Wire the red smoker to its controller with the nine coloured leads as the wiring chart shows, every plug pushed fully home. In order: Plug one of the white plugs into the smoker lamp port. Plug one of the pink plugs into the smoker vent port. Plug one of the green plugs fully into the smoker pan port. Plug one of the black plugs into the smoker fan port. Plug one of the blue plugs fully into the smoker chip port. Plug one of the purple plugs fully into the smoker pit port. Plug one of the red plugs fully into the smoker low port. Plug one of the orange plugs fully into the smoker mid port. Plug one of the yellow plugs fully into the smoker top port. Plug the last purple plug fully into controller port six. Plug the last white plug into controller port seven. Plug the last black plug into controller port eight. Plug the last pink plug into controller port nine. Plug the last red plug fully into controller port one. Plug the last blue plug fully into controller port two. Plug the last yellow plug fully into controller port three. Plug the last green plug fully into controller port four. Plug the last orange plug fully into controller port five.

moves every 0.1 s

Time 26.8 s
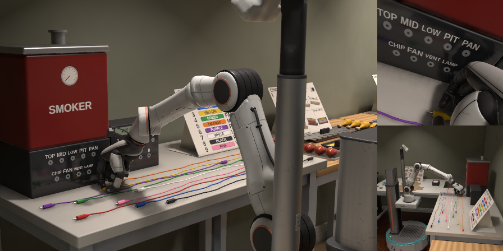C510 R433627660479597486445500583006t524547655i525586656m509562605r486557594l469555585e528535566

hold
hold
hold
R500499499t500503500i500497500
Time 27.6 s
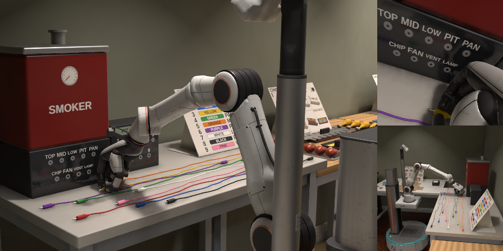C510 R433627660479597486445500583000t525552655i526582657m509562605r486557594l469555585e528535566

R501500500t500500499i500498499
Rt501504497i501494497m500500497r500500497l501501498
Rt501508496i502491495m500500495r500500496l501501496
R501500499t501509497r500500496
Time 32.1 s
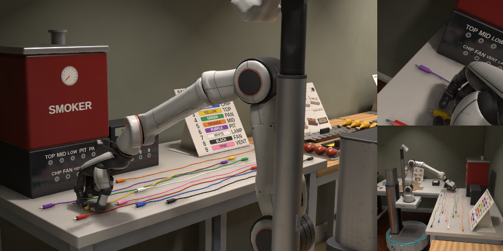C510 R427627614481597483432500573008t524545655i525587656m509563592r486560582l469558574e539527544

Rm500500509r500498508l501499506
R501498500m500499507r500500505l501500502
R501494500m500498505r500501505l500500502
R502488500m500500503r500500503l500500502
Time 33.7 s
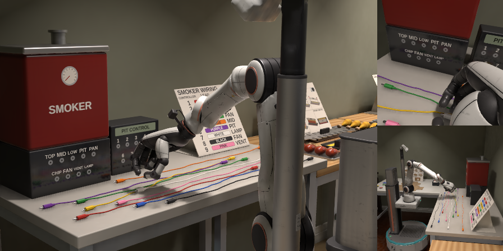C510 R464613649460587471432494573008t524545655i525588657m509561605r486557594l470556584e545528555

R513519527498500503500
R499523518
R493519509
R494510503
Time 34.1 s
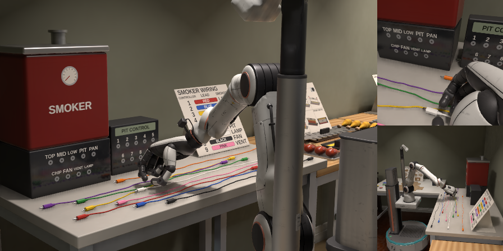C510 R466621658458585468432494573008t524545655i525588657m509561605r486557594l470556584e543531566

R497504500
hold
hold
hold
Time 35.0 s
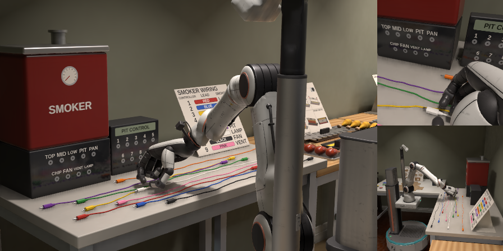C510 R465622658458585469433494574008t524545655i525588657m509561605r486557594l470556584e543532566

hold
hold
R499499498500501500500
R497499498501502500500t500503499i500497499m500501499l501500499
R494499496502504499500t500502500i500498500m500501500l501500500
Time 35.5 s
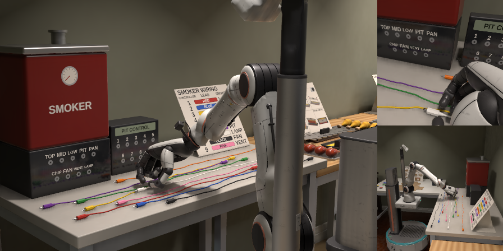C510 R465622658458586470434493575008t524545655i525588657m509561605r486557594l470556584e543531565

R491499495504505498500t500503499i500497499
R487499493505507497500t500501500i500499500
R484498491506510497500t500501499i500498499
R481498490508511497500t500500501i500500501
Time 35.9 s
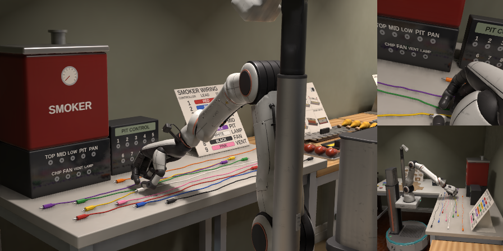C510 R459623656458589480442491581005t525548654i525586656m509562605r486557594l470556584e543529558

R481499490508511497500
R484505492506509497500
R489510496505506498500i500500499
R490510503503503499500i500500499
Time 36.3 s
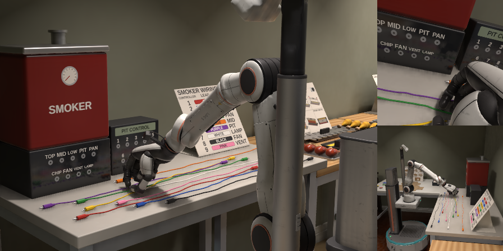C510 R452625654460592494453486587005t525548655i525586657m509562605r486557594l470556584e542527552

R489506509
R488503513
R487501514
R489496511
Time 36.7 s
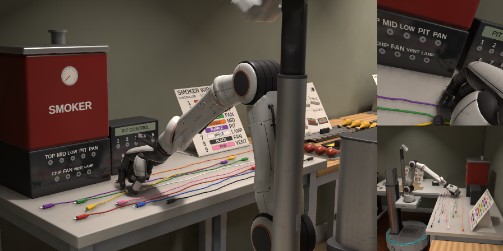C510 R447627659461592494453485587005t525548654i525586656m509562605r486557594l470556584e538529557

R493492506
R498489502
R501488499
R503490498
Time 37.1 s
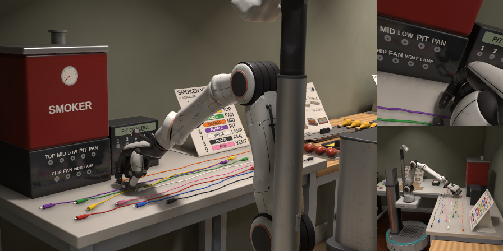C510 R445623661461592494453485587005t525548655i525586656m509562605r486557594l470556584e538529557

R502494498
hold
hold
hold
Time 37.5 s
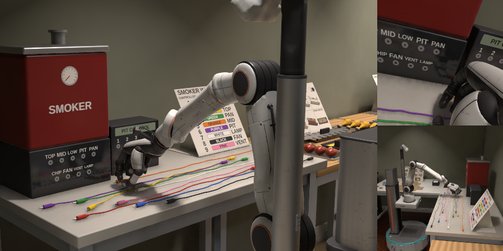C510 R446622661461592495453485587005t525548655i525586656m509562605r486557594l470556584e539529556

R506499499499498501500t500497500i500502500
R512500500497496501500
R522501501495492502500
R530501501492488504500
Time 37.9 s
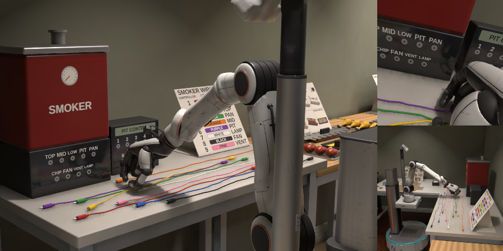C510 R452622660459590486446488583009t525545655i525588656m509562605r486557594l470556584e540529558

R534501501491486505500
R533501500492487504500
R526501500493490503500
R515500500495494502500
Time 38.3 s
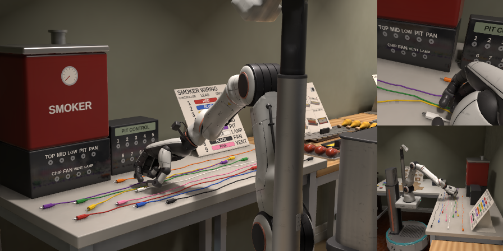C510 R464622659458586471433493574009t525545655i525588656m509562605r486557594l470556584e542531566

R507500500497497501500
hold
hold
R500501499
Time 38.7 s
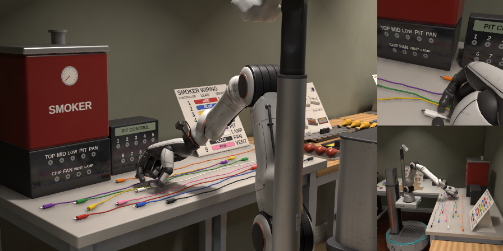C510 R465622659458585468432494573009t525545655i525588656m509562605r486557594l470556584e543532568

R498502499
R495503498
R493505498
R492507498
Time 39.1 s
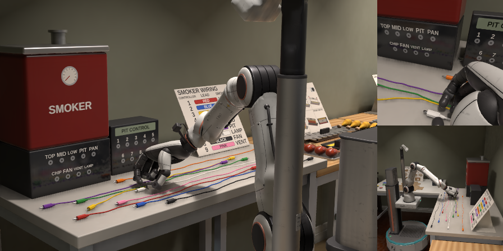C510 R462625659458585468432494573009t525545655i525588656m509562605r486557594l470556584e542533568

R493508498
R496507498
R498506499
R499504499
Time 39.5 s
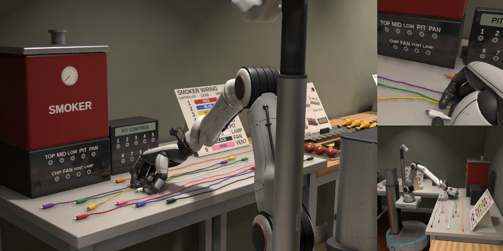C510 R460627659458585468432494573009t525545654i525588656m509562605r486557594l470556584e541533570

R499504499t499500500
hold
R499504498t498500501i499501501
hold
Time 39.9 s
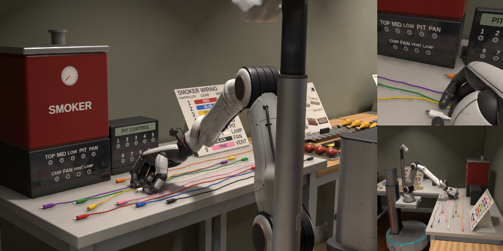C510 R460627659458585468432494573009t525545654i525588656m509562605r486557594l470556584e541533570

hold
R499503499t499504501i501495500
R499502499
Rt499504500
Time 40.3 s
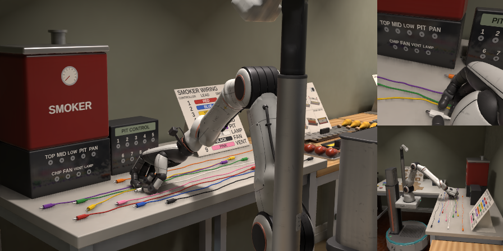C510 R460627659458585468432494573004t525548654i526584656m509562605r486557594l470556584e541533570

R500501498t499503500i500495500
hold
R500500499t499503500i500495500
Rt499503500i500495500
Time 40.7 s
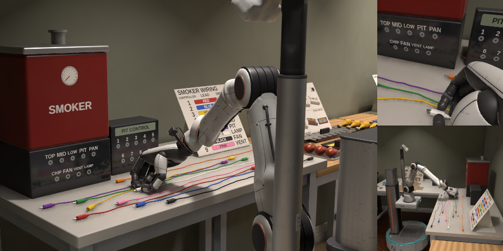C510 R460627659458585469432494573000t525550654i526580657m509562605r486557594l470556584e541533569

Rt500499500i501495500
Rt500501500i500498499
Rt500505498i501495497m500500497r500501497l500500498
Rt500507498i501494497m500499495r500500496l500500496
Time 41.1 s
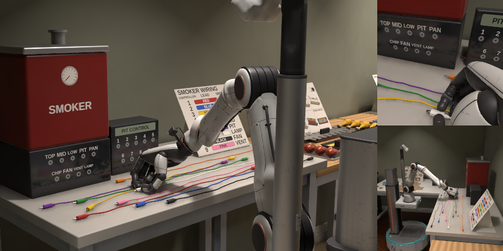C510 R460627659458585468432494573000t525551654i526578656m509562603r486557592l470556583e541533570

Rt500504498i501496498r500500496
Rt500504499m500500495r500500496l500500496
Rt500505498r500501497l500501497
Ri500495498m500500496r499501497l500501497
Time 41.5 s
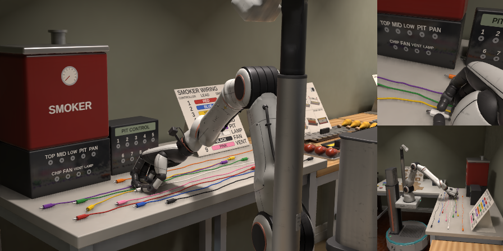C510 R460627659458585468432494573000t525551654i526578656m509562598r486557587l470557578e541533570

Rt501506498m500501496r499501497l500501497
Ri501494497r500501497l500501497
Rt500507497i501493497m500501497r500501497
R501498499t501508497m500500497r500501497l501501498
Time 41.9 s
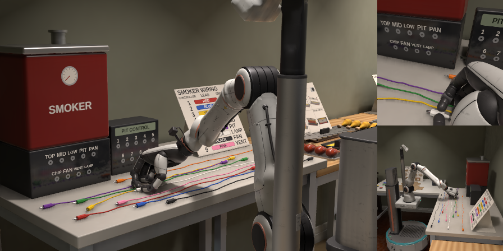C510 R460627659458585468432494573000t524551654i526578657m510563593r486558583l469558575e541533570

R501495499i502492496m500501497r500501497l501501498
R499488499m500501497r500501497l500501498
R497480499500501500500t501505498i501495498r499502498l500501498
R491475500500505500500t500504498i500496498l500500499
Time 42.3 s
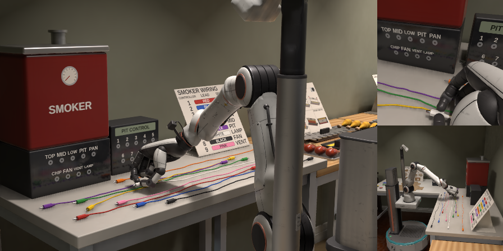C510 R459621659457585469434494575000t525551655i527578657m510564590r486560580l469559573e541532568

R484473500500509500500t500505498l501500500
R483478499500514500500i501495497
R485488498500520499500t501507497i501494497
R489496497500523499500i501493497r500501499
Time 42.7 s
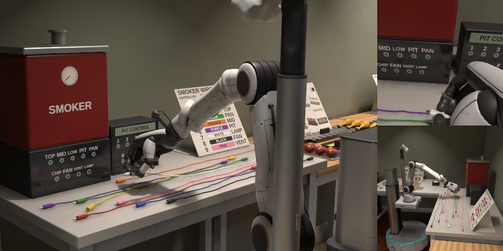C510 R451614659452585479453496588000t524551655i526578657m510564590r485560580l469559573e541529559

R491498496500521500500t501508496i501492496
R491498496500519500500t501509496
R493499497501516500500m500500499
R495499498501512500500
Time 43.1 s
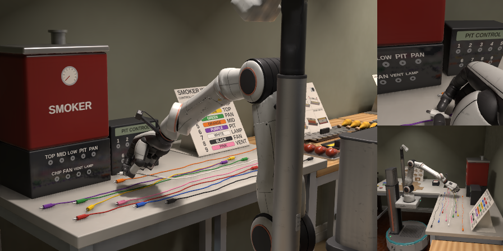C510 R448614659447584492479496598000t524551655i526578657m510564589r486561580l469559573e542527551

R496499498500510500500
R496500498500509499500
R495499498500509500500
R495498499500509500500
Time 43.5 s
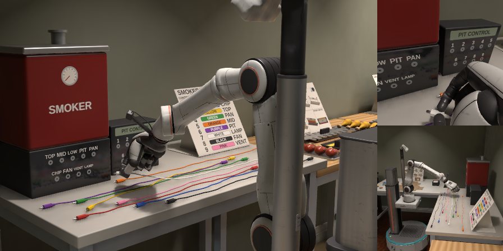C510 R445614659446584499493497600000t524551655i526578657m510564589r486561580l469559573e542527548

R495499498500509500500
R495499498500509500500
R496499498500509500500
R496499499500509500500
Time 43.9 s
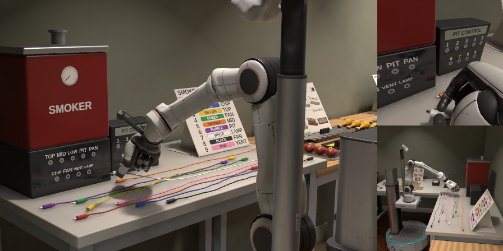C510 R443613659447584506506497600000t524551655i526578657m510564589r486561580l469559573e541527547

R495499499499511500500
R492499498499515500500
R490498497500518500500
R489498498500520499500
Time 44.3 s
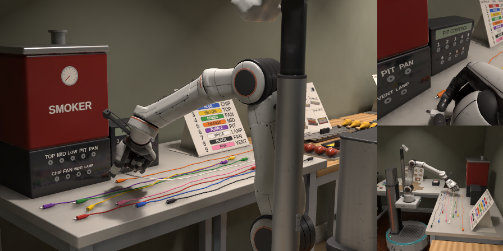C510 R440613658449584517529498596000t524551655i526578657m510564589r486561580l469559573e538527548

R487498498499523499500
R486498497499525500500
R486499497499524500500
R486500498499523500500
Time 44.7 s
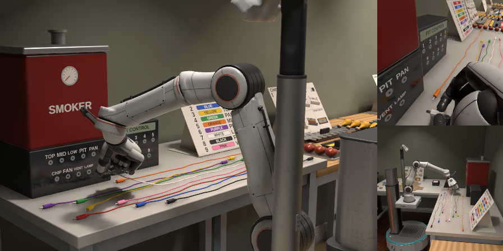C510 R434612659458585533561499579000t524551655i526578657m510564589r486561580l469559573e527531552

R486502500499521500500
R486508504499515500500
R486514508499508500500
R490513509
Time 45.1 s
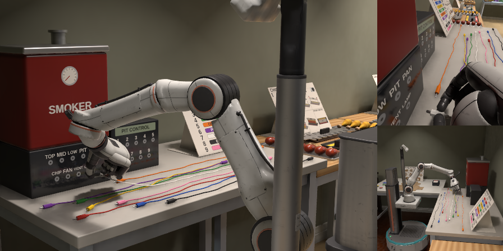C510 R428616661466585540576500565000t524551655i526578657m510564589r486561580l469559573e513538558

R495508506
R499502503l500500499
R500501501500500500500t501506498i501494497
Rt501504499i501496498
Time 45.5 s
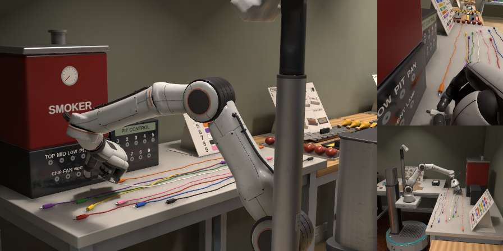C510 R427618663466585540576500565000t524551655i526578657m510564589r486561580l469559572e511539560

Rt501504498m499500501r500500501l501500501
Rm499500502
Rl501499502
hold
R502498500
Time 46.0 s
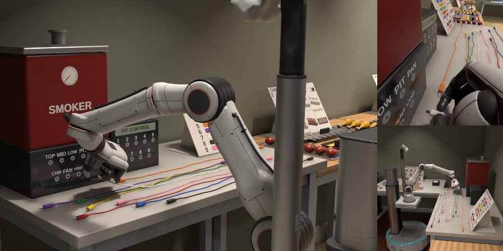C510 R427618663466585540576500565000t524551655i526578657m509564591r486561581l469558573e511539560

hold
R502499500
hold
hold
R500498502
